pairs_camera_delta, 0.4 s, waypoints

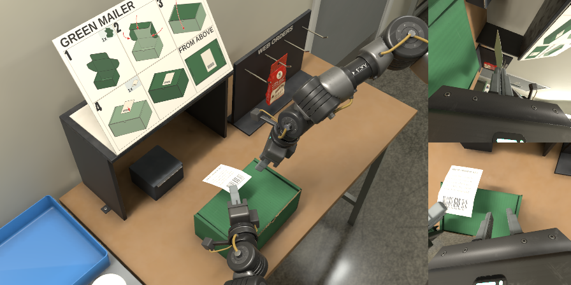R 128 51 1265, -32 52 79, 34 -72 61, 30. L 50 124 1204, -12 -68 72, -11 -71 -69, 0. Base. Camera 1190, 0 -64 -76

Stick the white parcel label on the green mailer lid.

R: position x=-61 y=+37 z=-20 rotation rx=+0.1 ry=+0.0 rz=+0.0 | L: position x=+62 y=+43 z=+5 rotation rx=+0.2 ry=+0.2 rz=+0.2 grip=+1 | base forward=+0 left=+0 turn_left=+0.0
